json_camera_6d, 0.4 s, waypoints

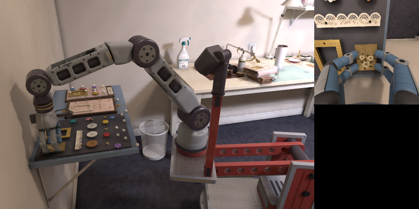R -393 153 888, 0 90 43, 24 42 -88, 37, tips 18 -26 145, 18 27 146, -18 28 146, -18 -28 145. Base. Camera 1382, 0 -90 -44
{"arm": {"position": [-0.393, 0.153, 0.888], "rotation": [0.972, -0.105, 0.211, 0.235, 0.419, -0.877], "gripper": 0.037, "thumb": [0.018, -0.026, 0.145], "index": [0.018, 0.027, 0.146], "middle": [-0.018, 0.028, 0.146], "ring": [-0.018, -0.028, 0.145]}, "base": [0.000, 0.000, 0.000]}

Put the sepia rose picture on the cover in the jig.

{"arm": {"position": [-0.392, 0.146, 0.884], "rotation": [0.972, -0.107, 0.210, 0.235, 0.419, -0.877], "gripper": 0.021, "thumb": [0.018, -0.022, 0.145], "index": [0.018, 0.019, 0.145], "middle": [-0.018, 0.019, 0.144], "ring": [-0.018, -0.019, 0.145]}, "base": [0.000, 0.000, 0.000]}
